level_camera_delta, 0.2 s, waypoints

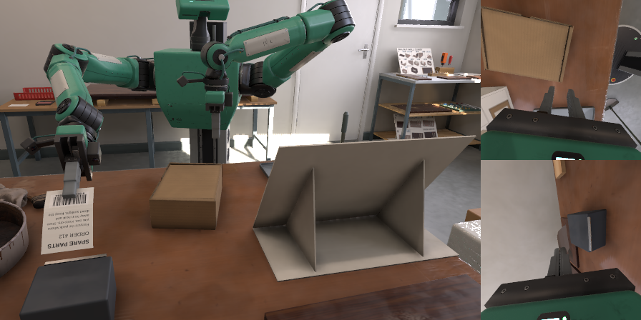R -291 282 542, 23 43 -87, -13 90 41, 0. L -63 287 945, 0 100 -1, 2 1 100, 26. Base. Camera 1246, 1 37 93, 100 -2 0

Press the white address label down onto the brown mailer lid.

R503500505500497500501 L500500500 B500500500
